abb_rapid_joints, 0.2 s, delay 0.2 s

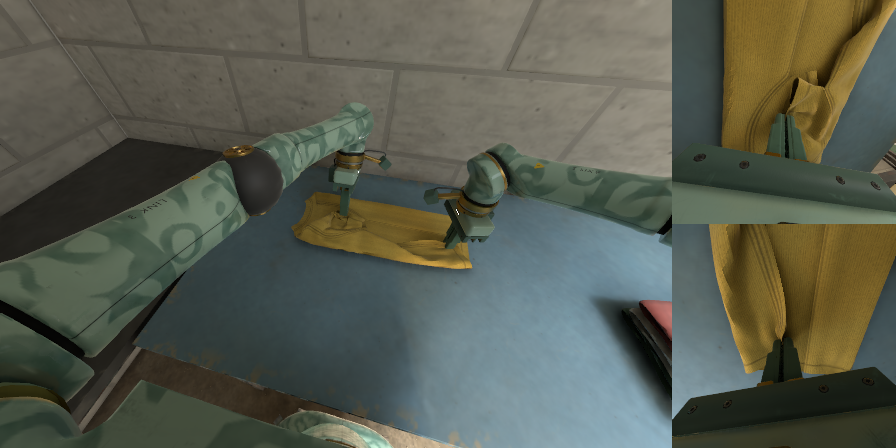R joints 99 29 -105 81 -114 88 -79, 565 -165 842, 0 1 -100, 96 27 0, 3. L joints 90 -3 -81 22 128 -124 -21, 599 104 853, -31 0 -95, -95 -1 31, 2. Torso joints 266. Base. Camera 172 19 1298, 63 16 -76, 24 -97 0
T_ROB_R: MoveAbsJ [99.1,28.9,-105.3,81.2,-114.0,87.6,-79.3], vmax, fine, tool0;
T_ROB_R: g_MoveTo 2.5;
T_ROB_L: MoveAbsJ [89.7,-2.8,-81.3,22.2,128.2,-123.9,-21.3], vmax, fine, tool0;
T_ROB_L: g_MoveTo 1.8;
Set_torso [266.5];
Set_base [0.0,0.0,0.0];

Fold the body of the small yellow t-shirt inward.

T_ROB_R: MoveAbsJ [101.1,31.2,-104.9,84.9,-114.1,89.4,-75.5], vmax, fine, tool0;
T_ROB_R: g_MoveTo 0.0;
T_ROB_L: MoveAbsJ [89.7,-2.8,-81.3,22.2,128.2,-124.0,-21.3], vmax, fine, tool0;
T_ROB_L: g_MoveTo 0.0;
Set_base [-0.1,0.0,0.0];
